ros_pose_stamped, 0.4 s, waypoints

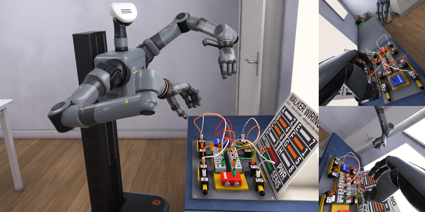R 434 -373 292, 44 26 -86, 25 89 39, 40, tips 17 19 123, 26 75 125, 6 75 124, -15 75 121. L 540 -8 326, 1 0 -100, -29 96 0, 17, tips 17 -24 108, 26 -69 109, 6 -44 75, -13 -40 67. Base. Camera 609 -1358 623, -26 92 -30, 97 26 -5
right_pose: {position: {x: 0.4337, y: -0.3732, z: 0.2916}, orientation: {x: 0.166, y: 0.950, z: 0.171, w: 0.204}}
right_gripper: {position: 0.0400}
right_thumb: {thumb_x: 0.0170, thumb_y: 0.0186, thumb_z: 0.1234}
right_index: {index_x: 0.0261, index_y: 0.0751, index_z: 0.1247}
right_middle: {middle_x: 0.0056, middle_y: 0.0751, middle_z: 0.1244}
right_ring: {ring_x: -0.0151, ring_y: 0.0752, ring_z: 0.1211}
left_pose: {position: {x: 0.5403, y: -0.0082, z: 0.3262}, orientation: {x: -0.148, y: 0.989, z: 0.000, w: 0.007}}
left_gripper: {position: 0.0165}
left_thumb: {thumb_x: 0.0171, thumb_y: -0.0235, thumb_z: 0.1079}
left_index: {index_x: 0.0260, index_y: -0.0693, index_z: 0.1090}
left_middle: {middle_x: 0.0056, middle_y: -0.0438, middle_z: 0.0748}
left_ring: {ring_x: -0.0131, ring_y: -0.0399, ring_z: 0.0666}
base: {forward: 0.0000, left: 0.0000, turn_left: 0.000}

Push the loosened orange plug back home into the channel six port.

right_pose: {position: {x: 0.4220, y: -0.4295, z: 0.3027}, orientation: {x: 0.167, y: 0.950, z: 0.168, w: 0.201}}
right_thumb: {thumb_x: 0.0171, thumb_y: 0.0185, thumb_z: 0.1234}
right_index: {index_x: 0.0265, index_y: 0.0751, index_z: 0.1247}
right_ring: {ring_x: -0.0153, ring_y: 0.0758, ring_z: 0.1210}
left_pose: {position: {x: 0.5324, y: 0.0141, z: 0.3305}, orientation: {x: -0.147, y: 0.989, z: 0.003, w: 0.003}}
left_gripper: {position: 0.0167}
left_thumb: {thumb_x: 0.0172, thumb_y: -0.0233, thumb_z: 0.1079}
left_index: {index_x: 0.0264, index_y: -0.0693, index_z: 0.1089}
left_middle: {middle_x: 0.0056, middle_y: -0.0438, middle_z: 0.0750}
left_ring: {ring_x: -0.0133, ring_y: -0.0400, ring_z: 0.0664}
